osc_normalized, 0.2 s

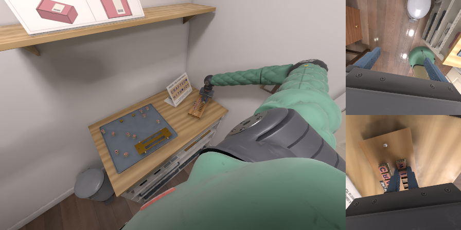R 560 -764 49, 0 0 -100, -92 -38 0, 18. L 522 505 285, 0 0 -100, 0 -100 0, 110. Base. Head -38 49. Camera 119 -50 783, 51 -40 -76, -62 -78 0

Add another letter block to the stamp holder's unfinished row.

[0.002, -0.002, -0.026, 0.000, 0.000, 0.000, 0.84, 0.000, 0.000, 0.000, 0.000, 0.000, 0.000, -1.00, 0.000, 0.000, 0.000, 0.000, 0.000]
